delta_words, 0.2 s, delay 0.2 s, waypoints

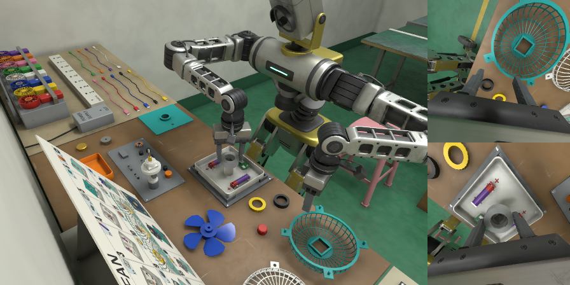R 66 635 737, 0 100 0, -99 0 -14, 59. L 282 619 549, 0 100 0, -60 0 -80, 64. Base. Camera 718, 1 62 79, 100 -2 0

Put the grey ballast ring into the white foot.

R down 7 tipaway 0 close 10 L right 0 tipaway 0 B500500500
